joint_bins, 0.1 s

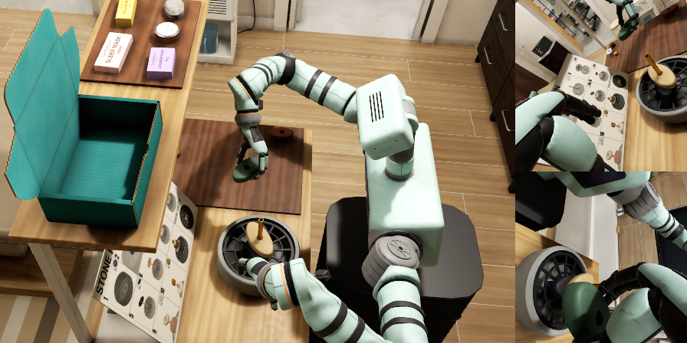R joints 93 53 -43 105 147 -91 -37, 433 -21 228, 32 30 -90, -69 72 -1, 45, tips 13 10 104, 20 67 105, 6 68 105. L joints 115 114 -67 107 164 -102 12, 380 351 312, 0 0 -100, -65 76 0, 81, tips 13 10 103, 18 -89 104, 3 -90 105. Torso joints 189. Base. Camera 389 893 1345, 1 -63 -78, -100 -7 4

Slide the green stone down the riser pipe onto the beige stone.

134 113 126 119 131 124 123 94 128 128 128 128 128 128 128 128 128 128 128 128 128 128 128 128 255 128 128 128 128 128 128 128 128 128 128 128 128 128
